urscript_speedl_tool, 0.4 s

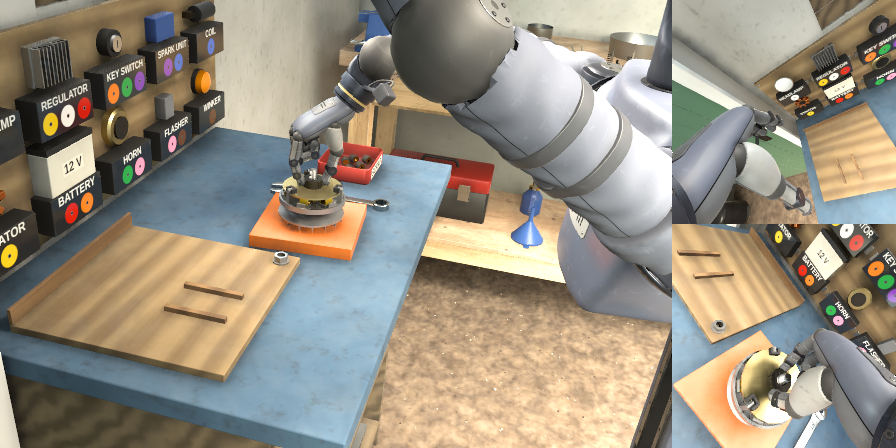R -11 469 1059, 0 100 0, -98 0 -18, 14, tips 15 27 124, 15 66 125, 6 45 63, -10 43 56, -22 41 51. L -119 127 789, 0 100 0, 100 0 -8, 96, tips 15 12 123, 21 -106 124, 4 -106 125, -13 -107 122, -28 -104 102. Base. Camera 570, 3 46 89, 100 -6 0

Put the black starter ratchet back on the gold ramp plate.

speedl(in_tool([0.002, 0.001, -0.005, 0.00, 0.00, -0.02]), a=5) # right
rq_move(208) # right
set_thumb([-0.003, -0.043, 0.010]) # right
set_index([-0.006, 0.046, 0.010]) # right
set_middle([0.000, 0.000, 0.000]) # right
set_ring([0.000, 0.000, 0.000]) # right
set_little([0.000, 0.000, 0.000]) # right
speedl(in_tool([0.000, 0.000, 0.000, 0.00, 0.00, 0.00]), a=5) # left
rq_move(0) # left
set_thumb([0.000, 0.000, 0.000]) # left
set_index([0.000, 0.000, 0.000]) # left
set_middle([0.000, 0.000, 0.000]) # left
set_ring([0.000, 0.000, 0.000]) # left
set_little([0.000, 0.000, 0.000]) # left
set_base([0.000, 0.000, 0.000])
